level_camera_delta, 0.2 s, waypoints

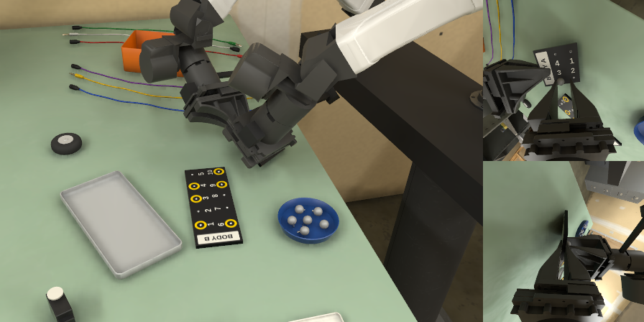R 32 527 785, 45 52 -73, 41 -84 -34, 5. L 44 527 742, -42 84 34, 60 54 -60, 24. Camera 563, 2 60 80, 100 -3 0

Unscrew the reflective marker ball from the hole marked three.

R500500500500500500495 L500498503480542518500
